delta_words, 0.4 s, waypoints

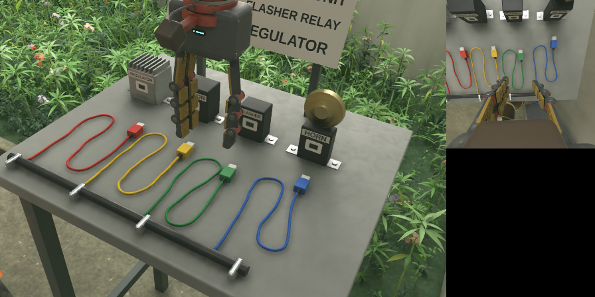R -8 366 515, 0 100 -1, 88 0 -48, 56. Camera 509, 2 62 79, 100 -4 0

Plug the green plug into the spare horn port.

R left 5 down 57 away 39 ccw 4 close 16
